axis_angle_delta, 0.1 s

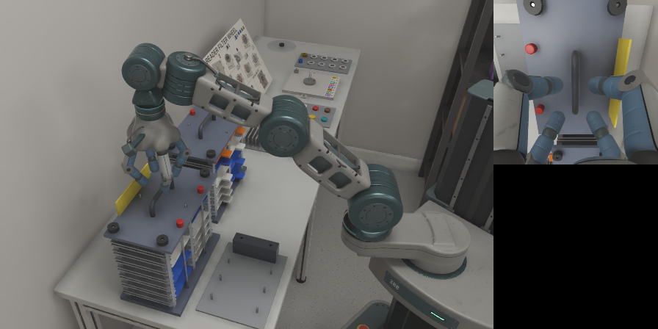R 495 -467 309, 1 -1 -100, -25 -97 0, 50, tips 0 -35 157, 35 0 157, 0 34 158, -35 0 157. Base. Camera 874 244 951, -53 -59 -62, -75 67 1

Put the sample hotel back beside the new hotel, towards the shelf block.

position: 0.0 0.1 -1.1; rotation: 0.91 0.41 0.00 0.5; gripper: 5.0; index: 0.0 0.0 0.0; middle: 0.0 0.0 0.0; ring: 0.0 0.0 0.0
base: 0.0 0.0 0.0
